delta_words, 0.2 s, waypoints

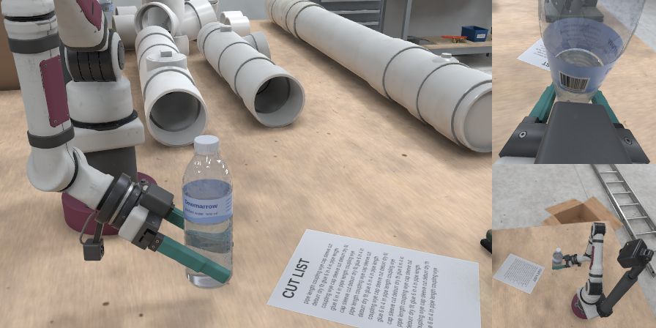R -31 405 588, 84 53 -3, -4 0 -100, 57. Camera 1278, 0 41 91, 100 0 0

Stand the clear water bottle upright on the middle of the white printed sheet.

R right 3 up 2 tipaway 0 close 2
